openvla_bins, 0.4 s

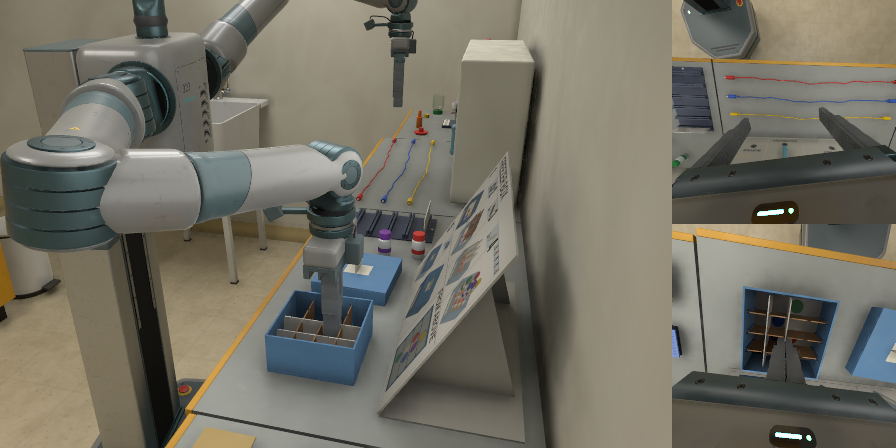R -5 161 851, 1 92 40, 26 -39 88, 0. L 174 -358 1548, 0 92 40, 8 -40 91, 128. Base. Camera 539, -1 -92 -40

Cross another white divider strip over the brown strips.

128 129 128 128 128 128 1 128 128 128 128 128 128 255 128 128 128
